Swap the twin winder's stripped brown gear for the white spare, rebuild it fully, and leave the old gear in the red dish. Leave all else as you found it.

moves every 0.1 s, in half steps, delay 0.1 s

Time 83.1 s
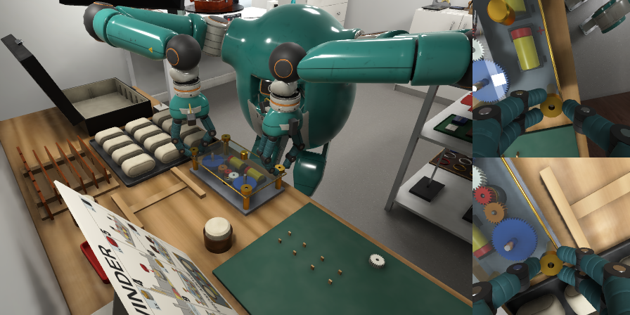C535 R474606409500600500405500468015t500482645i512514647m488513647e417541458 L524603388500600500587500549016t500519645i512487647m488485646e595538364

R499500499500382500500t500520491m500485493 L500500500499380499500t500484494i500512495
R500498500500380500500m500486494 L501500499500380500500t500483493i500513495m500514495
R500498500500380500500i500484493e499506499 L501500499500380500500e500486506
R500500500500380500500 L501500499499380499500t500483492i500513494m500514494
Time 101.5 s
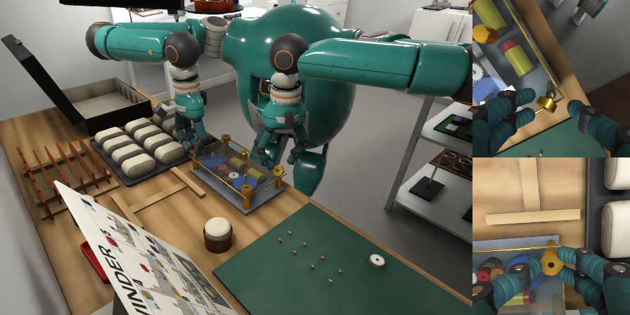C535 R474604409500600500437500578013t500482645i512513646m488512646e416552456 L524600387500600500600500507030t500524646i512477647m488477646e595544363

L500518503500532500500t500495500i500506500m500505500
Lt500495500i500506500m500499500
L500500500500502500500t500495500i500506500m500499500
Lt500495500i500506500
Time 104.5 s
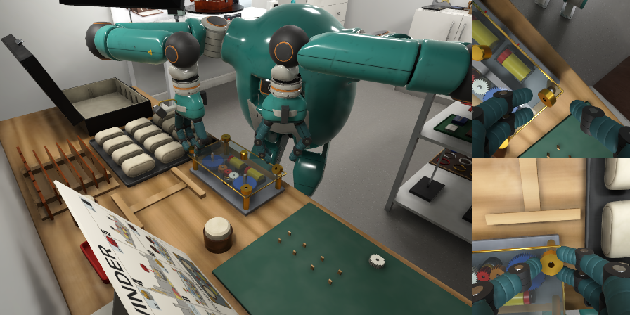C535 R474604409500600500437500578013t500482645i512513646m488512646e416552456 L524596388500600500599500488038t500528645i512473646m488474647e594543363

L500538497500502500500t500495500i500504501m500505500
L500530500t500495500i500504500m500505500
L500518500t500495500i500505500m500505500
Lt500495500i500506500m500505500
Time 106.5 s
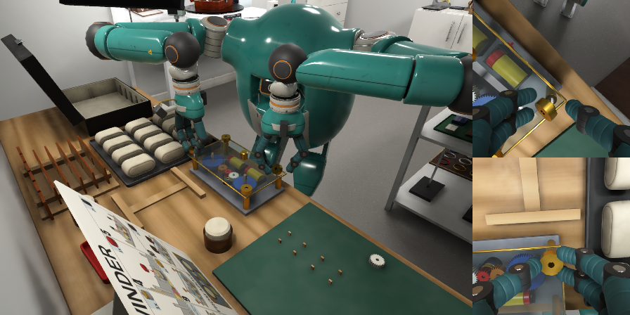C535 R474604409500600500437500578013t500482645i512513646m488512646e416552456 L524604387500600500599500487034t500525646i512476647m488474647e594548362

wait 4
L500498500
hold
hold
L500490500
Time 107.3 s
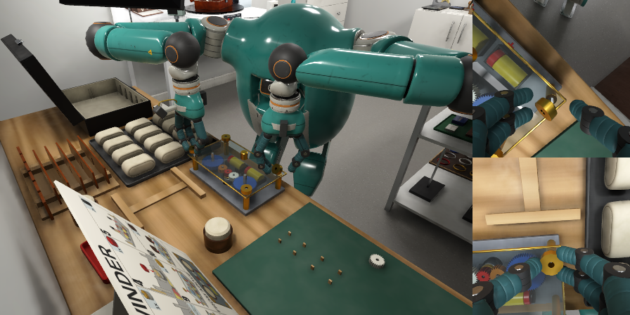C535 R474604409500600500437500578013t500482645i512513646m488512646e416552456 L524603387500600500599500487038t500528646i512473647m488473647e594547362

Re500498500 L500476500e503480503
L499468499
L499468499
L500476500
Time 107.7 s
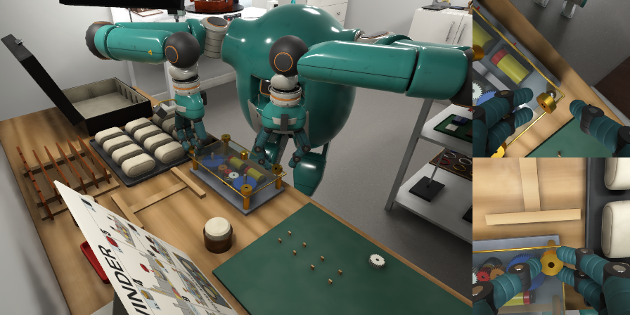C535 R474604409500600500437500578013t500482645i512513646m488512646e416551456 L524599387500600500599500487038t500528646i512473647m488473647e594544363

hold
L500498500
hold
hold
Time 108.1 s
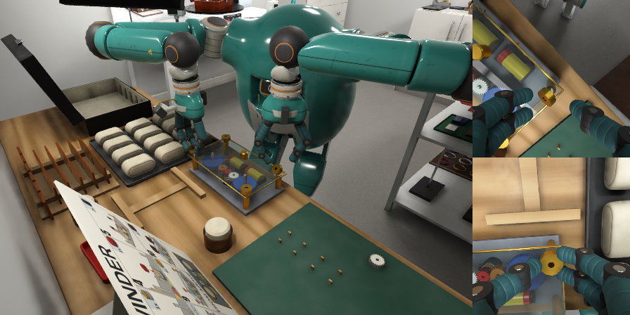C535 R474604409500600500437500578013t500482645i512513646m488512646e416551457 L524596387500600500599500487038t500528646i512473647m488473647e594543363

L500512500
L500528500t500498500i500501500m500502500
L501536501t500494500i500506500m500506500
L501532501
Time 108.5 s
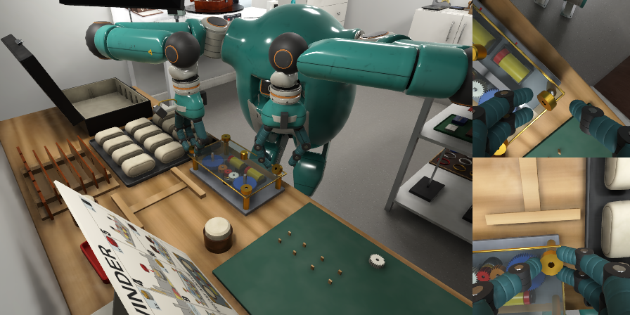C535 R474604409500600500437500578013t500482645i512513646m488512646e416551457 L524600387500600500599499487036t500527646i512473647m488474647e594545363

L500522500t500494500i500506500m500506500
Lt500494500i500506500m500506500
Lt500494500i500506500m500506500
Lt500494500i500506500m500506500
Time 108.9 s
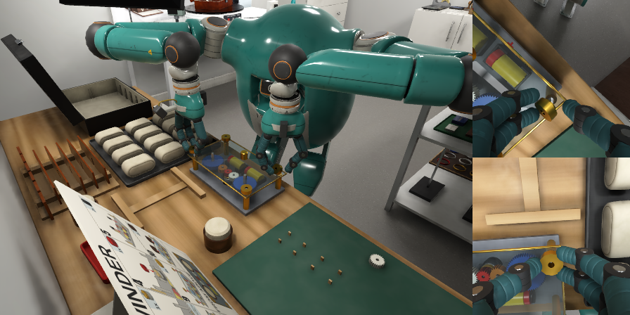C535 R474604409500600500437500578013t500482645i512513646m488512646e416551457 L524604387500600500599500487022t500519646i512481647m488481647e594547362

Lt500494500i500506500m500501500
Lt500494500i500506500m500501499
Lt500494500i500501500m500500499
Lt500499499i500502499m500503499
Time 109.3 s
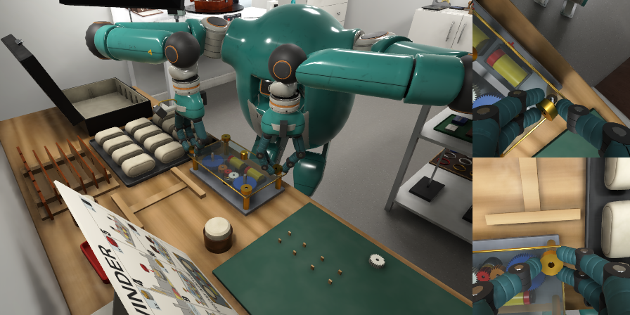C535 R474604409500600500437500578013t500482645i512513646m488512646e416551457 L524604387500600500599500487012t500513646i512485648m488482647e594547362

Lt500500499i500501499m500501500
Lt500501500i500501500m500500501
Lt500503500i500498500m500498500
Lt500504500i500497500m500496500
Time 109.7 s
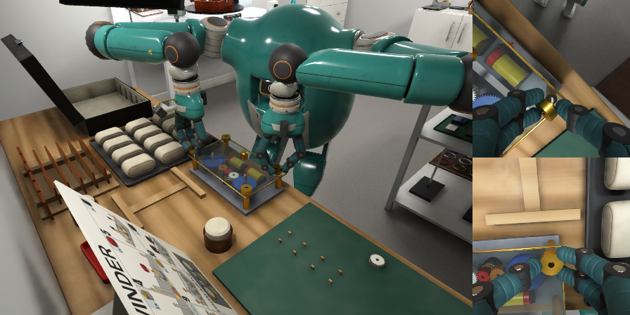C535 R474604409500600500437500578013t500482645i512513646m488512646e416551456 L524604387500600500599500487013t500513646i512484648m488482648e594547362

Lt500505500i500495500m500495500
Lt500510500i500492500m500492500
Lt500511500i500491500m500492500
Li500493499m500496499
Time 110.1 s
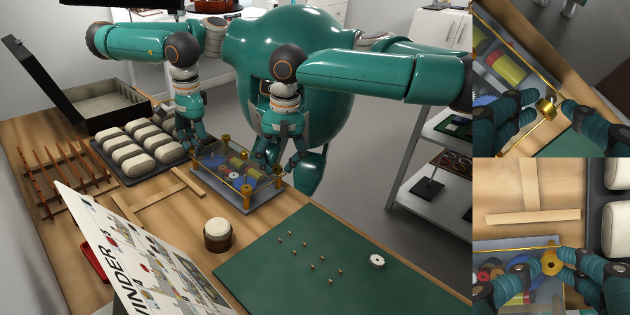C535 R474604409500600500437500578013t500482645i512513646m488512646e416551456 L524604387500600500599500487027t500521646i512478648m488476647e594547362

hold
hold
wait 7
L500498500
L500490500
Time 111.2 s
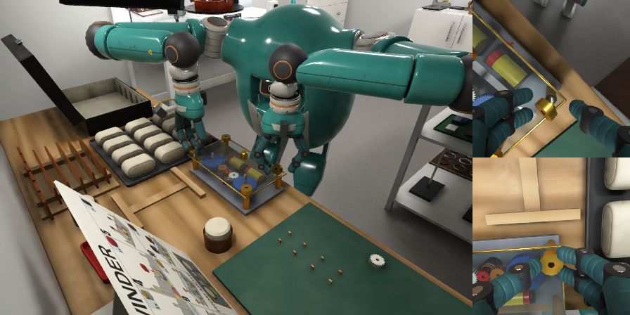C535 R474604409500600500437500578013t500482645i512513646m488512646e416551457 L524604387500600500599500487037t500527646i512473647m488473647e594547362

L500476500
L500466500
L499466499
L500478500
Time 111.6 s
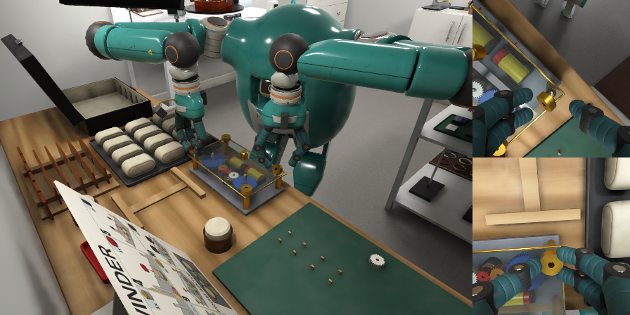C535 R474604409500600500437500578013t500482645i512513646m488512646e416551456 L524598387500600500599500487037t500527646i512473647m488473647e594545363

L500490500
hold
hold
L500502500500496500500i500501500m500501500
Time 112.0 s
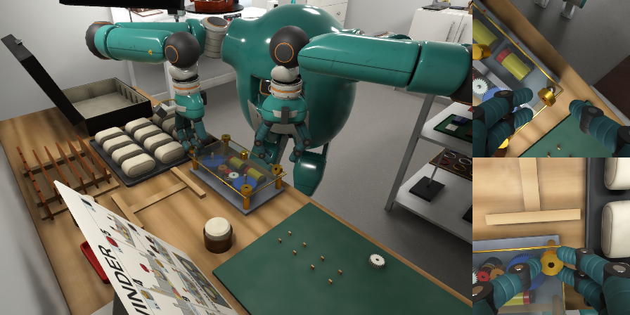C535 R474604409500600500437500578013t500482645i512513646m488512646e416551456 L524596387500600500599500487037t500527646i512473647m488473647e594544363

L497500500494474500500e496490501
L496500499489448500500
L493498499484436499500
L494498497484434496500e473476504
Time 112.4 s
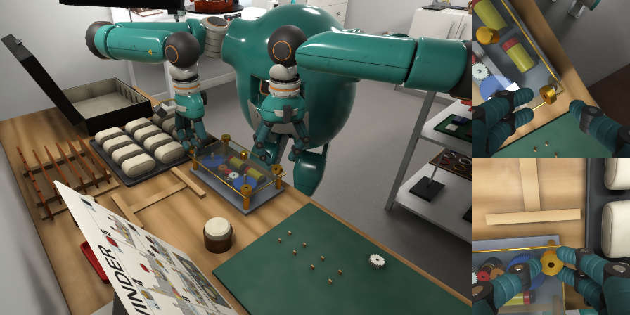C535 R474604409500600500437500578013t500482645i512513646m488512646e416551456 L524596387501600495599500512036t500527646i512474647m488474647e593542363

L494498497486432494500
L491498497487432493500
L491498497487434493500
L491498494487434490500
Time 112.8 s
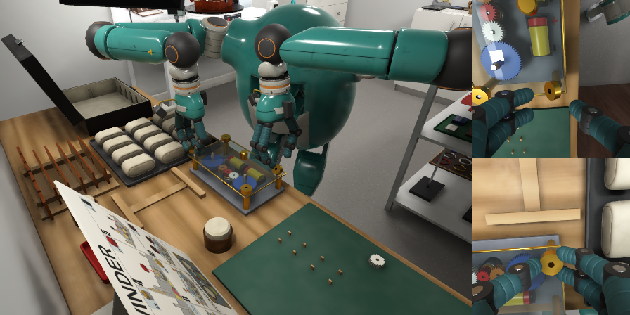C535 R474604409500600500437500578013t500482645i512513646m488512646e416551456 L522596386510599487581500558036t500527646i512474647m488474647e586538364

L491498494489434489500
L490496496491434489500e460486509
L490496496493432487500e463488509
L491498494493432487500e465488510
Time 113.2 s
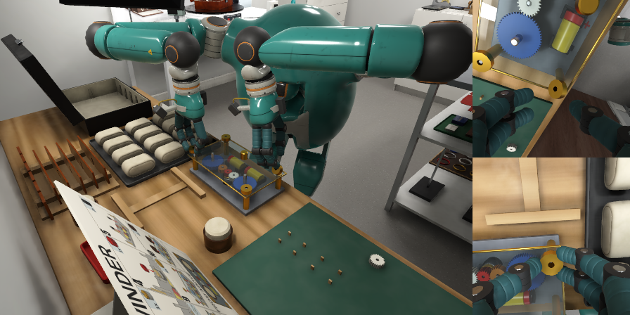C535 R474604409500600500437500578013t500482645i512513646m488512646e416551456 L521595385523597489544500590036t500527646i512474647m488474647e578536365

L493500493494434486500e469476514
L493498493497434486500e476478513
L491498494499434487500e482492507
L494500494501434487500
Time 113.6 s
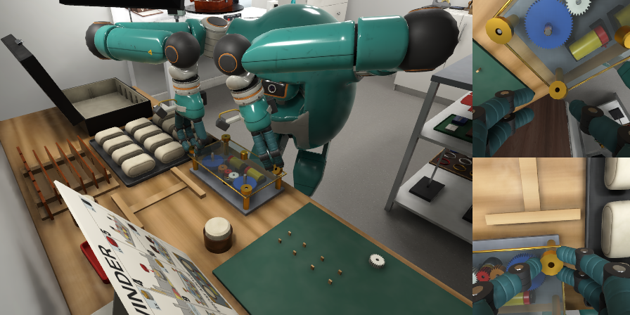C535 R474605409500600500437500578013t500482645i512513646m488512646e416551456 L519595385536593502495500600036t500527646i512474647m488474647e571532368

L496498493504434487500
L497500494504438487500
L497500497501462493500
hold
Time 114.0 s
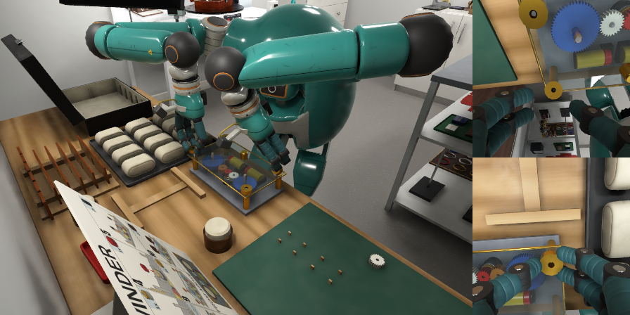C535 R474604409500600500437500578013t500482645i512513646m488512646e416551456 L519594384539589522451500587036t500527646i512474647m488474647e569534368

hold
L500500500500500500500
hold
L501504501
L509520506
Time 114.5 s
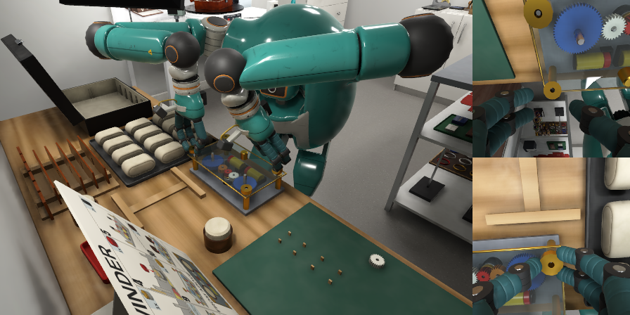C535 R474604409500600500437500578013t500482645i512513646m488512646e416551457 L518594384539589523449500586036t500527646i512474647m488474647e570534368

L516538513t500496500i500504500m500503500
L517542514t500495498i500503499m500503499
L516534510t500497500i500503500m500503500e507508496
L509518506t500495498i500504499m500504499
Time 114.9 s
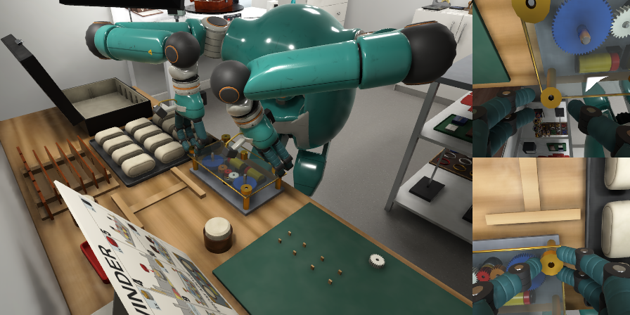C535 R474604409500600500437500578013t500482645i512513646m488512646e416551457 L521601386539589523450500586032t500525646i512476647m488476646e571537366

L503506503t500500501i500501501m500501501
L500502500
Lt500498501i500503501m500503501
Lt500495500i500505500m500505500
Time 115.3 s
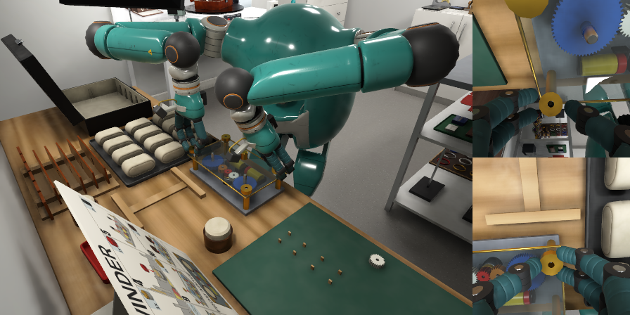C535 R474604409500600500437500578013t500482645i512513646m488512646e416551457 L522603387539589523450500586028t500523645i512478647m488478647e572537366

Li500506500m500506500
Lt500495500i500506500m500506500
Lt500499500i500506500m500506500
Li500501499m500506500
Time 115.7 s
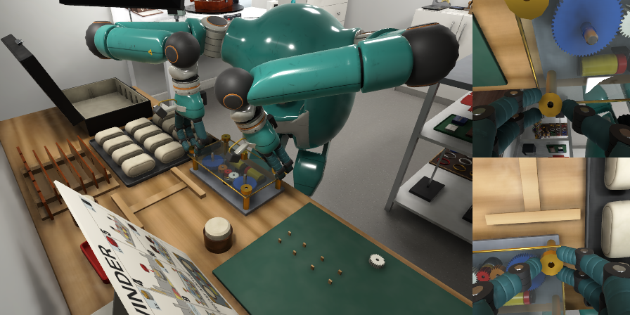C535 R474604409500600500437500578013t500482645i512513646m488512646e416551457 L522603387539589523450500586019t500519646i512482647m488483647e572537366

Lt500501500m500503500
Lt500493497i500507497m500504498
Lt500487495i500511496m500507496
Li500511497
